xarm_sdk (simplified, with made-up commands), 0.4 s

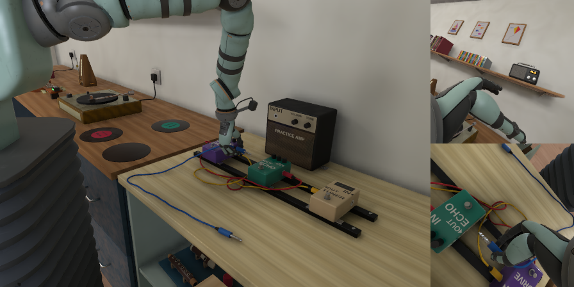R 262 -576 840, 43 -52 -74, -48 56 -67, 9, tips 13 26 105, 18 47 105, 4 47 105. L 484 69 1176, 12 -98 -14, -91 -5 -41, 81, tips 13 10 103, 18 -89 104, 3 -89 105. Camera -629 -482 1234, 92 -2 -39, -2 -100 0
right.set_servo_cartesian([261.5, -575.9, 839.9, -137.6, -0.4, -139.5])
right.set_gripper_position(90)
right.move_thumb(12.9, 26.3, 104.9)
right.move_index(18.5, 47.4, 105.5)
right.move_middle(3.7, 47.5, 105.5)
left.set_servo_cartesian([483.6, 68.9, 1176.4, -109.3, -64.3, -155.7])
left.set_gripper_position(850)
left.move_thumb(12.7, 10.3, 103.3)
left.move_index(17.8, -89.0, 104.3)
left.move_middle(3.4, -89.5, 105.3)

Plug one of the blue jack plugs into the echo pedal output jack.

right.set_servo_cartesian([279.8, -591.4, 801.4, -134.8, -0.2, -139.5])
right.set_gripper_position(0)
right.move_thumb(14.7, 44.8, 98.8)
right.move_index(16.8, 36.7, 100.9)
right.move_middle(3.9, 40.5, 102.4)
left.set_servo_cartesian([483.9, 68.7, 1176.4, -109.2, -64.3, -155.7])
